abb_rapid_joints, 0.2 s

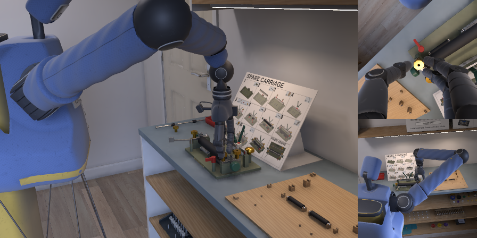R joints 125 47 -120 124 -74 17 102, 633 -267 98, 1 0 -100, 48 88 0, 24, tips 0 -24 177, 15 23 178, -15 23 178. Torso joints 588. Base. Camera 323 -1454 597, 13 94 -30, 99 -15 -5
MoveAbsJ [125.4,47.2,-120.3,123.9,-74.4,17.1,101.5], vmax, fine, tool0;
g_MoveTo 24.4;
Set_thumb [0.0,-24.0,176.7];
Set_index [15.2,23.0,178.2];
Set_middle [-15.2,22.7,178.1];
Set_torso [587.6];
Set_base [0.0,0.0,0.0];

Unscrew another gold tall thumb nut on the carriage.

MoveAbsJ [124.5,47.5,-119.1,123.9,-75.3,16.9,126.1], vmax, fine, tool0;
g_MoveTo 24.3;
Set_thumb [0.0,-23.6,176.3];
Set_index [15.2,22.4,178.1];
Set_middle [-15.2,22.6,178.2];
